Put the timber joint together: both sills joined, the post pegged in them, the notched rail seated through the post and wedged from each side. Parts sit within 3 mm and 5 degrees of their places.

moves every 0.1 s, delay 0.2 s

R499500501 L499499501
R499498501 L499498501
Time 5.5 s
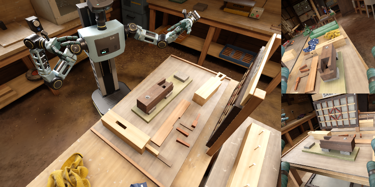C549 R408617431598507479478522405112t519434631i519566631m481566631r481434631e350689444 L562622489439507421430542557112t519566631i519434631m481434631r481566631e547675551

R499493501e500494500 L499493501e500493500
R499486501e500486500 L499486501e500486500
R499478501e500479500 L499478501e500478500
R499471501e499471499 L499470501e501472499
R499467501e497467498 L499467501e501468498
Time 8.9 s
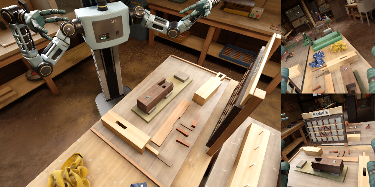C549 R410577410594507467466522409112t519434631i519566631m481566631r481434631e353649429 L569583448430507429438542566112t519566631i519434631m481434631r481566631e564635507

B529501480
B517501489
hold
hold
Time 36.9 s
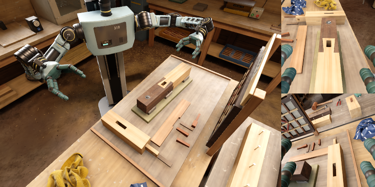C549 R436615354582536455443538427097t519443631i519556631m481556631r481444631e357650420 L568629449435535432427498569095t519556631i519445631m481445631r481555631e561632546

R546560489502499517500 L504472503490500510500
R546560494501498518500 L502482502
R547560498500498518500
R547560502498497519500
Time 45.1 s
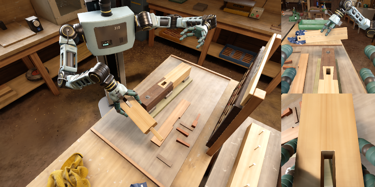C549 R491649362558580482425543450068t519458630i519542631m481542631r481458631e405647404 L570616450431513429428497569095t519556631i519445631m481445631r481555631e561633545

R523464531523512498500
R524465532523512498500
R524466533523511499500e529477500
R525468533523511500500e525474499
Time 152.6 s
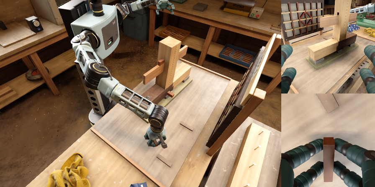C549 R514688334500600500405500468007t519489630i519512631m481512631r481488630e450613373 L551616553505513401400497495095t519556631i519445631m481445631r481555631e478633611

B499511483
B498523467
B499535449
B499542440
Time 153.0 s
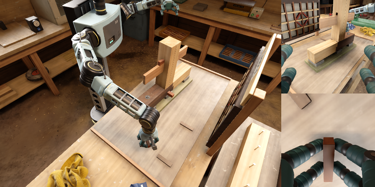C549 R505689333500600501403500474007t519489630i519512631m481512631r481488630e444613378 L556615548499514401400498501095t519556631i519445631m481445631r481555631e487633613

B499543439
B498538447
B499527460
B499514479
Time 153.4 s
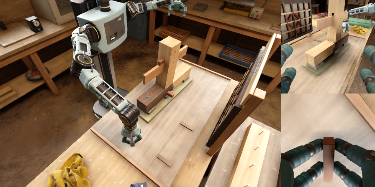C549 R484688339500600500400500491007t519489630i519512631m481512631r481488630e430613393 L570616544482513402402497518095t519556631i519445631m481445631r481555631e513633617

hold
hold
hold
hold
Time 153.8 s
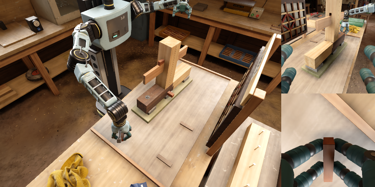C549 R476689341500600500400500496007t519489630i519512631m481512631r481488630e427613396 L574616540477513404403497523095t519556631i519445631m481445631r481555631e518633618

hold
hold
hold
hold
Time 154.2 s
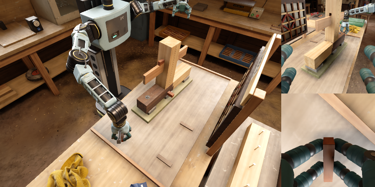C549 R476689341500600500400500496007t519489630i519512631m481512631r481488630e427613396 L574616541477513404403497523095t519556631i519445631m481445631r481555631e518633618

R498499505500498500500
R497499511500495500500
R495499523500490500500
R494498534500485500500e465494499
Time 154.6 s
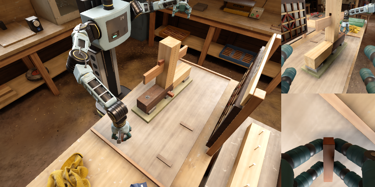C549 R476689342500600500400500495007t519489630i519512631m481512631r481488630e426612396 L574616540477513404403497523095t519556631i519445631m481445631r481555631e518633618

R493497544500480499500
R492497551500477499500
R493496554500475499500
R494497556501473500500
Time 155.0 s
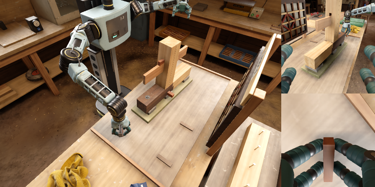C549 R475688352500600499402500479007t519489630i519512631m481512631r481488630e414610396 L574616541477513404403497523095t519556631i519445631m481445631r481555631e518633618

R495497556501473500500
R496497555501472500500
R498497554501473500500
R499497553501473500500
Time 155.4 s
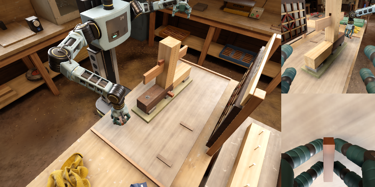C549 R473688368501600499412500453007t518489630i519512631m481512631r481488630e404610397 L574616541477513404403497523095t519556631i519445631m481445631r481555631e518633618

R501498552501473500500
R502498551500472500500t500522488i500463473r500535476
R504497549500472500500
R505497548500473500500e505497499
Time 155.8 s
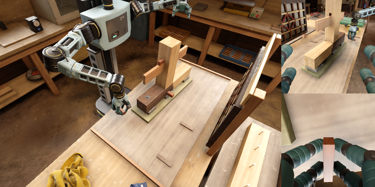C549 R473687384501600499429500430007t519489630i519512631m481512631r481488630e400610398 L574616541477513404403497523095t519556631i519445631m481445631r481555631e518633618

R507497546501473500500e508495498
R508497545501473500500e512493498
R510498544501473500500
R511497543500473500500
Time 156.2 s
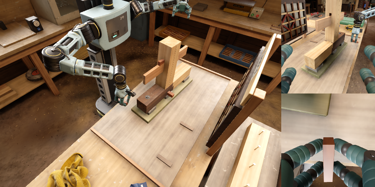C549 R475686399501600499452500412007t518489630i519512631m481512631r481488630e402609398 L574616541477513404403497523095t519556631i519445631m481445631r481555631e518632618

R513497541500473500500
R514497540500473500500
R515498539501473500500
R517498538501473500500
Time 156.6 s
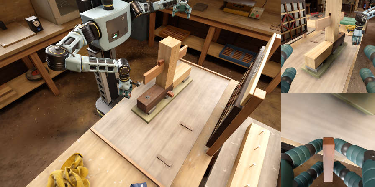C549 R479685412501600499479499402007t518489630i519512631m481512631r481488630e408607397 L574616541477513404403497523095t519556631i519445631m481445631r481555631e518633618

R518498537500473500500
R520497536500473499500
R522497535500473499500
R523497534500473499500e540491505
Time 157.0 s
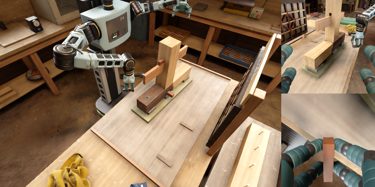C549 R485685424501600499508499400007t518489630i519512631m481512631r481488630e419605396 L574616541477513404403497523095t519556631i519445631m481445631r481555631e518633618

R525497532500473500500e541493506
R526497531500473500500e541494508
R527497530500473500500e541497510
R529497529500473499500e540498512
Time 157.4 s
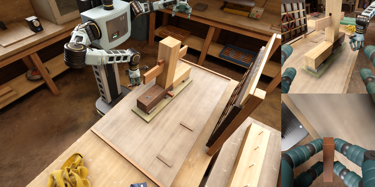C549 R492684434501600499536499407007t518489630i519512631m481512631r481488630e432603398 L574616541477513404403497523095t519556631i519445631m481445631r481555631e518633618

R530497528500473499500e538499513
R532497526500473499500e538501515
R533498525500473500500e538502517
R535497524500473500500e536503518
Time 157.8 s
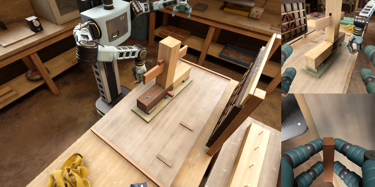C549 R502683443501600499562498421007t518489630i519512631m481512631r481488630e444603402 L574616541477513404403497523095t519556631i519445631m481445631r481555631e518633618

R537497523500473499500e536505520
R538497522500473499500e535505522
R539497520500473499500e533504523
R539499519500474499500
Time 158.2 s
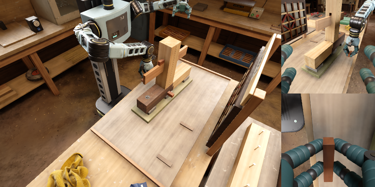C549 R513682450501600499582499442007t518489630i519512631m481512631r481488630e456604408 L574616541477513404403497523095t519556631i519445631m481445631r481555631e518633618

R535504516500477499500
R529509513500482499500
R520516508500487499500
R511520505
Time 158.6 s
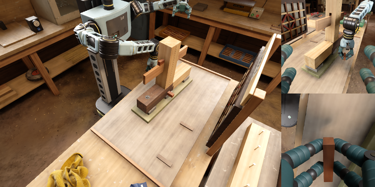C549 R525683456501600499594499466007t518489630i519512631m481512631r481488630e465606415 L574616541477513404403497523095t519556631i519445631m481445631r481555631e518633618

R505520502
R501516501
R499510500
hold
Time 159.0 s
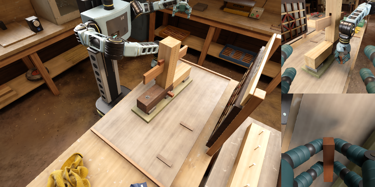C549 R530689458501600499597498474007t518489630i519512631m481512631r481488630e468610418 L574616541477513404403497523095t519556631i519445631m481445631r481555631e518633618

hold
hold
hold
hold
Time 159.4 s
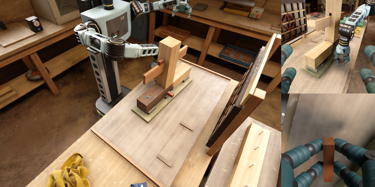C549 R529691458502600499597498475007t518489630i519512631m481512631r481488630e468611418 L574616541477513404403497523095t519556631i519445631m481445631r481555631e518633618

hold
hold
R499499499
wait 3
R498502500
R498504500m500463473
R498509500
R499512500
R499513500
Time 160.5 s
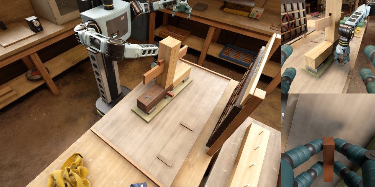C549 R529691458502600499597498475007t518489630i519512631m481512631r481488630e468611418 L574616541477513404403497523095t519556631i519445631m481445631r481555631e518633618

R499512500
R499509499
R499506499
hold
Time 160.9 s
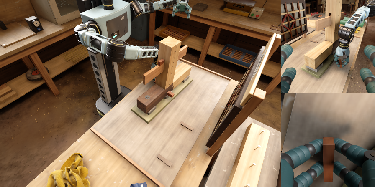C549 R530695458502600500597498475007t518489630i519512631m481512630r481488630e469613418 L574616541477513404403497523095t519556631i519445631m481445631r481555631e518633618

hold
hold
R498500500
hold
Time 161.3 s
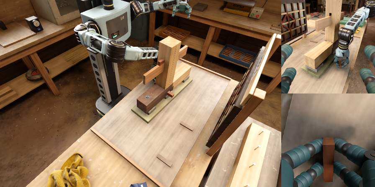C549 R529696458502600499597498475008t518489630i519512631m481512631r481488630e469614418 L574616541477513404403497523095t519556631i519445631m481445631r481555631e518633618

hold
Rt500517492i500470481m500471482r500528484
Rt500506498i500489495m500489495r500510496
Rt500499500i500501500m500501500r500499500
Rt500497500i500503500m500503500r500497500
Rt500495500i500504500m500504500r500495500
Rt500490500i500509500m500509500r500490500
Rt500488500i500510500m500509500r500488500
Rt500489501i500510500m500506500r500488501
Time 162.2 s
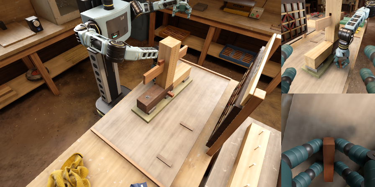C549 R529696458502600499597498475017t519484630i519517631m481517631r481484630e469614418 L574616541477513404403497523095t519556631i519445631m481445631r481555631e518633618

Rt500492501i500504500r500490501
Rt500494501i500499500
Rt500502500i500493499m500494499r500504500
Rt500510497i500483495m500484495r500517495
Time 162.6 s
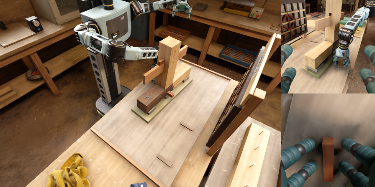C549 R530696458502600500597498475035t519474631i519525631m481523631r481474631e469614418 L574616541477513404403497523095t519556631i519445631m481445631r481555631e518633618

Rt500518494i500475490m500475490r500528490
Rt500518494i500476489m500477489r500527489
Rt500494502i500512503m500512503r500491503
Rt500491504i500516505m500515504r500488504
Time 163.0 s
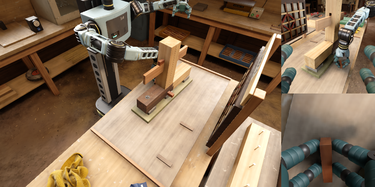C549 R529697457502600499597498475009t519485628i519510627m481511628r481486628e469614418 L574616541477513404403497523095t519556631i519445631m481445631r481555631e518633618

Rt500489504i500518505m500517504r500486504
Rt500494502i500509502m500509502r500491502
Ri500501500m500501500
hold
